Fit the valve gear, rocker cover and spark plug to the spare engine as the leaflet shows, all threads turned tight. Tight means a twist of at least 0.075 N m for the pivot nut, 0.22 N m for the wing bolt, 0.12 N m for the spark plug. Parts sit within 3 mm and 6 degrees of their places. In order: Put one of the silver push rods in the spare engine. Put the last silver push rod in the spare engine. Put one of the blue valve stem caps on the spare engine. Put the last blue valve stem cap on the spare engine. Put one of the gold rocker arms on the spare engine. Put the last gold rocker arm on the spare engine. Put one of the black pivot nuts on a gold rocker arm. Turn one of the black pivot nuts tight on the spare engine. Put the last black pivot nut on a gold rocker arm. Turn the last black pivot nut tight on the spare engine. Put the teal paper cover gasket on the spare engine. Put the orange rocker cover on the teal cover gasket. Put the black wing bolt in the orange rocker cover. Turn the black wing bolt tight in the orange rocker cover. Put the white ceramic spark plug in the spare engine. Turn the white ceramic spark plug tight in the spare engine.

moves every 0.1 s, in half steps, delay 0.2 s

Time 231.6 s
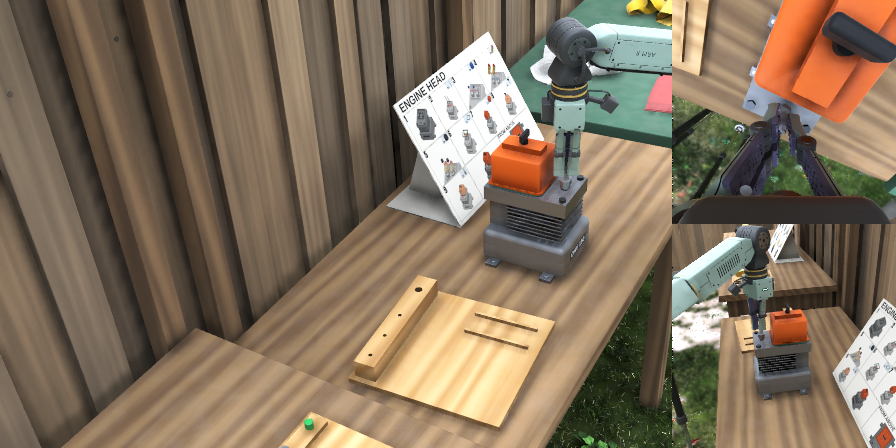C534 R579716598500600500521500598008e665683606

R501500498500612500500
R501500498500614500500
R501500498500616500500e505470482
R501500498500616500500e501498498
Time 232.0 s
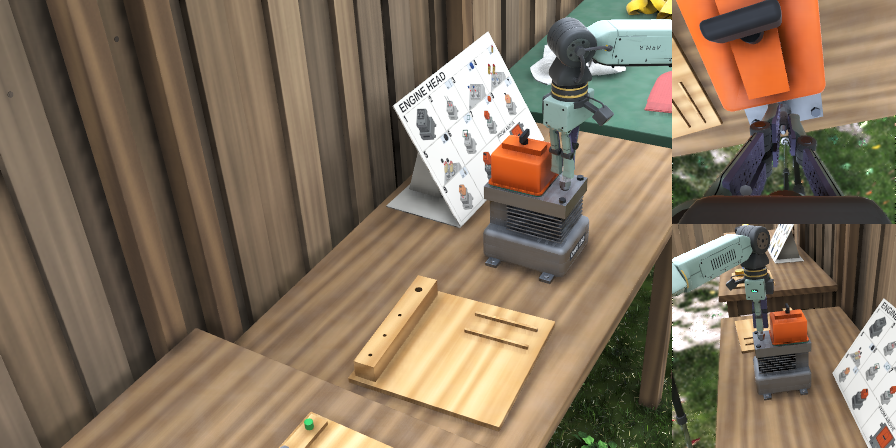C534 R579716598500600500581500559008e668673600

R501500498500616500500e500500500
R499500497500616500500e501496498
R499500497500616500500e499502502
R499500497499616502500e498510506
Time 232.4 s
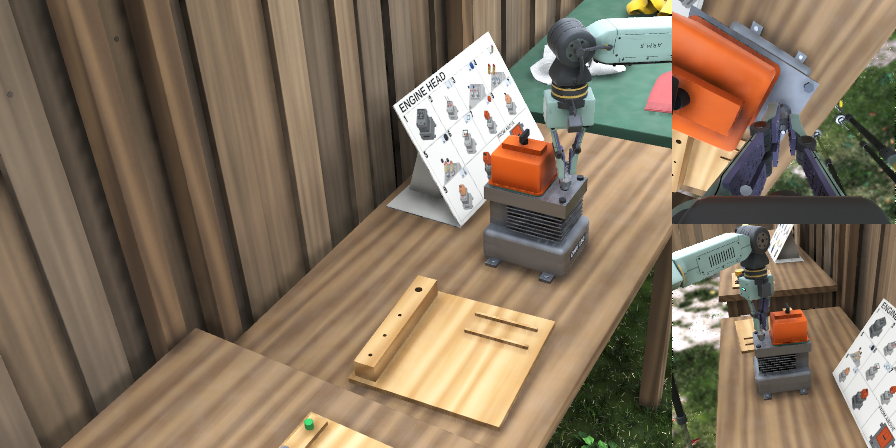C534 R579716598500600500598500480008e668669598

R499500497499616502500e501498498
R499500497500614500500e501496498
R499500497500616500500e499502502
R498500499500618500500e499504504
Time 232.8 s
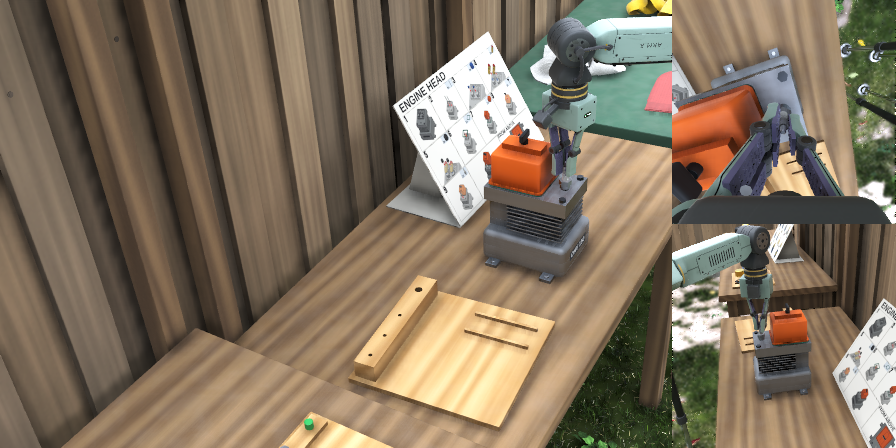C534 R579716598500600500552500414008e668669598

R498500499500616500500e499502502
R498500499500614500500e500500500
R498500499500616500500e501498498
R498500499500616500500e500498500
